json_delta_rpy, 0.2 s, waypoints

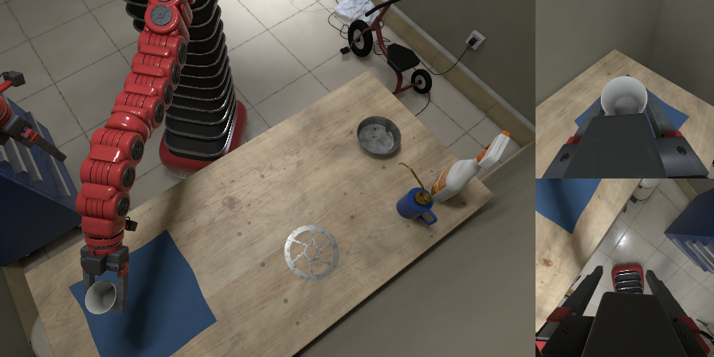R 629 -16 288, 0 0 -100, -20 -98 0, 80. L 921 211 206, 79 2 -61, 2 -100 0, 59. Camera 856 556 925, -37 -8 -93, -19 98 -1

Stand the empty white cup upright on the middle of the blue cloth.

{"right": {"position": {"x": 0.4, "y": 0.1, "z": -29.1}, "rotation": {"roll": -0.1, "pitch": 0.0, "yaw": 0.0}}, "left": {"position": {"x": 0.1, "y": 0.1, "z": -30.0}, "rotation": {"roll": 0.0, "pitch": 0.1, "yaw": 0.0}, "grip": 0.62}}
